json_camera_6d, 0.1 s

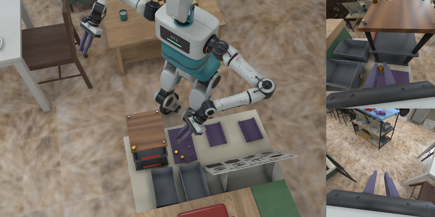R -457 -330 1966, -43 79 43, -71 -59 38, 28. L 84 166 1843, -55 65 52, -45 -76 47, 20. Base. Camera 1819, -3 -52 -85
{"right": {"position": [-0.457, -0.330, 1.966], "rotation": [-0.560, 0.140, -0.817, -0.708, -0.594, 0.383], "gripper": 0.028}, "left": {"position": [0.084, 0.166, 1.843], "rotation": [-0.705, -0.024, -0.708, -0.450, -0.757, 0.474], "gripper": 0.020}, "base": [0.000, 0.000, 0.000]}

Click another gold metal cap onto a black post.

{"right": {"position": [-0.457, -0.330, 1.966], "rotation": [-0.560, 0.140, -0.817, -0.708, -0.593, 0.383], "gripper": 0.028}, "left": {"position": [0.079, 0.165, 1.785], "rotation": [-0.683, 0.011, -0.730, -0.503, -0.732, 0.460], "gripper": 0.000}, "base": [0.000, 0.000, 0.000]}
